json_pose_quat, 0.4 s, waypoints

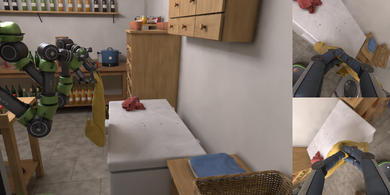R 560 -91 1226, 60 11 -79, -48 -74 -46, 0, tips 0 0 144, 12 11 148, -12 13 142. L 555 124 1226, 60 -9 -79, 50 -73 47, 0, tips 0 6 145, 12 -4 147, -12 -5 147. Base. Camera 685 -1145 1484, 13 94 -32, 99 -14 1
{"right": {"position": [0.560, -0.091, 1.226], "rotation": [0.160, -0.891, 0.321, -0.279], "gripper": 0.000, "thumb": [0.000, 0.000, 0.144], "index": [0.012, 0.011, 0.148], "middle": [-0.012, 0.013, 0.142]}, "left": {"position": [0.555, 0.124, 1.226], "rotation": [0.158, 0.886, 0.334, 0.281], "gripper": 0.000, "thumb": [0.000, 0.006, 0.145], "index": [0.012, -0.004, 0.147], "middle": [-0.012, -0.005, 0.147]}, "base": [0.000, 0.000, 0.000]}

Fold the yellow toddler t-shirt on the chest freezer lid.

{"right": {"thumb": [0.000, 0.026, 0.126], "index": [0.012, -0.019, 0.134], "middle": [-0.012, 0.009, 0.140]}, "left": {"thumb": [0.000, -0.022, 0.128], "index": [0.012, 0.020, 0.134], "middle": [-0.012, 0.016, 0.134]}}
